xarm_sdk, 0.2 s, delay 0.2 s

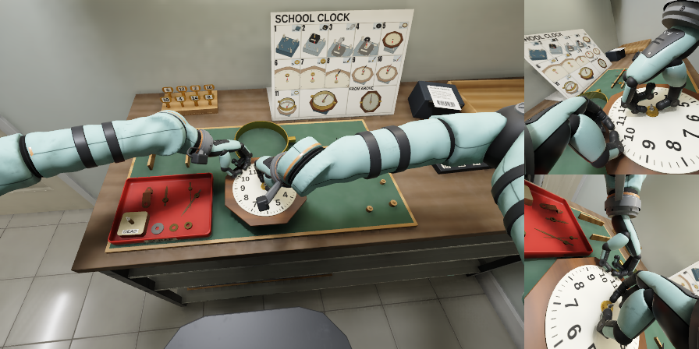R 438 -45 68, 0 1 -100, 92 40 0, 6, tips 15 26 90, 15 52 91, 5 37 57. L 483 5 64, -34 -36 -87, -71 70 -1, 0, tips 15 -31 90, 15 -48 91, 5 -37 62. Base. Head -5 46. Camera 147 -7 521, 58 -6 -81, -8 -100 1
right.set_servo_cartesian([437.8, -45.3, 68.4, 179.9, -0.3, 113.4])
right.set_gripper_position(60)
right.move_thumb(14.6, 26.1, 90.1)
right.move_index(14.9, 51.9, 91.4)
right.move_middle(5.2, 36.9, 57.2)
left.set_servo_cartesian([482.9, 4.8, 64.0, -179.2, -29.7, -135.2])
left.set_gripper_position(0)
left.move_thumb(14.6, -31.5, 89.7)
left.move_index(15.4, -48.0, 91.2)
left.move_middle(5.3, -36.7, 62.1)
base.move(0.0, 0.0, 0.0)
head.move(-4.9, 45.9)

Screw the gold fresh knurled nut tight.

right.set_servo_cartesian([437.9, -46.2, 67.8, 179.5, 0.0, 77.9])
right.set_gripper_position(43)
right.move_thumb(14.5, 26.4, 90.2)
right.move_index(14.9, 51.2, 91.2)
right.move_middle(5.1, 36.9, 56.6)
left.set_servo_cartesian([483.4, 5.4, 63.5, -179.2, -29.7, -135.2])
left.set_gripper_position(5)
left.move_thumb(14.4, -30.6, 90.2)
left.move_index(15.2, -48.0, 91.1)
left.move_middle(5.2, -36.7, 62.6)
base.move(0.0, 0.1, 0.0)
